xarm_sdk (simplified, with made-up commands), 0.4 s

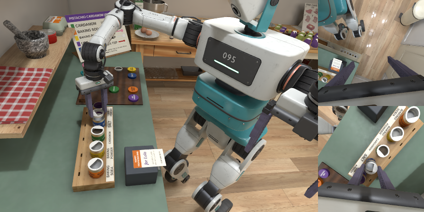R 479 -310 112, 0 0 -100, 100 0 0, 49. L 348 301 331, 0 0 -100, 0 100 0, 128. Base. Camera 757 314 684, -56 -56 -62, -76 64 11
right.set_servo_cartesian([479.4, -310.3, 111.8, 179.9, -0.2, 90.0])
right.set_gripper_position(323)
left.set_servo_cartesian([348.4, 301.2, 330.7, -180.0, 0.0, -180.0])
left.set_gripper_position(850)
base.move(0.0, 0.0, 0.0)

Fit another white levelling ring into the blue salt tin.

right.set_servo_cartesian([479.2, -310.5, 101.8, 179.9, -0.2, 90.0])
right.set_gripper_position(257)
left.set_servo_cartesian([348.4, 301.2, 330.7, -180.0, 0.0, -179.9])
